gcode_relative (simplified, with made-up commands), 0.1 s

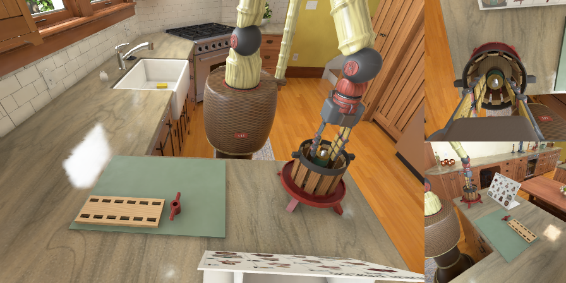R 491 230 201, 0 0 -100, -4 -100 0, 49. Base. Camera 1028 -127 653, -79 -1 -62, -2 100 1

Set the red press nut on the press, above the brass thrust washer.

G91 G1 X0.2 Y-0.2 Z6.2
